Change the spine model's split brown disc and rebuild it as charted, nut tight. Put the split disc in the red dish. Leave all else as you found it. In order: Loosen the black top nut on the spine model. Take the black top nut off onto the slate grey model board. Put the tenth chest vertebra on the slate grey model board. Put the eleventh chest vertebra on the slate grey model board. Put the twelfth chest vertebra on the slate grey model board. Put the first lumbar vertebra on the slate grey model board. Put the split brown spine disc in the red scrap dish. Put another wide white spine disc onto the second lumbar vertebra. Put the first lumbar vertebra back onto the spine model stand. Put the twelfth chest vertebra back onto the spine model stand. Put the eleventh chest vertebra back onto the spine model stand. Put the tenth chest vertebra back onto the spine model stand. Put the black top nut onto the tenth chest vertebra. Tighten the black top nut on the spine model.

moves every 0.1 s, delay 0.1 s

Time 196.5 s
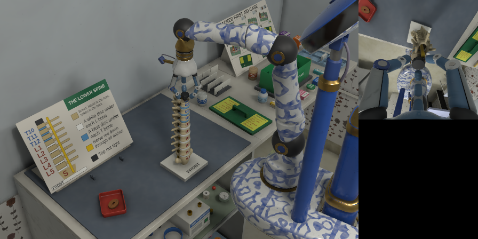C537 R501732594500600500577500563037t500473647i523513647m477513647e575671560

R500500500499447500500
R500500500500447500500
R500500500500447500500
R501500500500447500500e502501504
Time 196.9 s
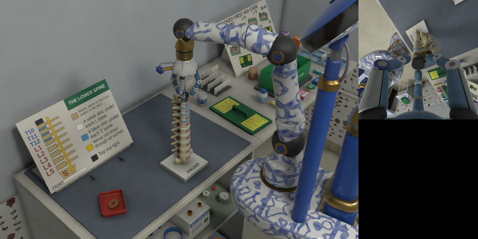C537 R501732594500600500511500599038t500473647i523513647m477513647e575671560

R500500501499447500500
R500499501499447500500
R500499500499447500500
R500500500500447500500
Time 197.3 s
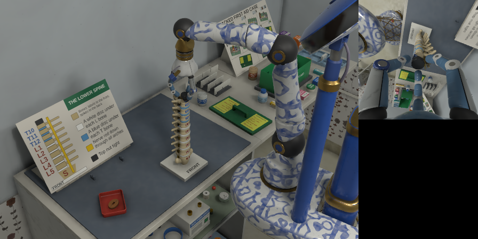C537 R501732594500600500446500584038t500473647i523513647m477513647e576671562

R500500500500447500500
R500500500500448500500
R500500500500447500500
R500500500499447500500
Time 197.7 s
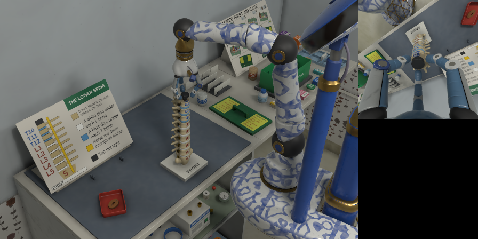C537 R501732594500600500401500513038t500473647i523513647m477513647e576671562

R500500500499447500500
R500500500500447500500
R500500500500447500500
R500499500500447500500
